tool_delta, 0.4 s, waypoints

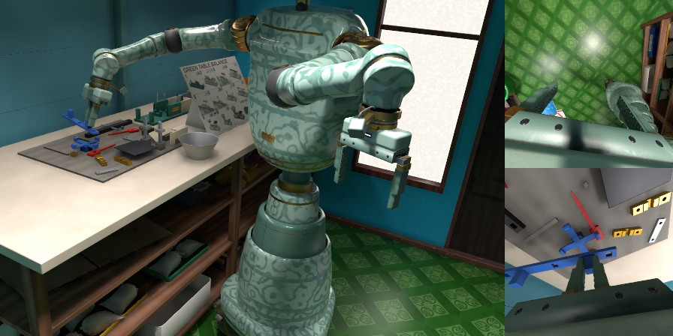R -519 487 1447, -24 94 -24, 71 0 -71, 15. L 229 334 724, 0 100 0, -63 0 78, 110. Base. Camera 603, 3 39 92, 100 -7 0

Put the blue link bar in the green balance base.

R616430437516500542485 L500500500500500500500
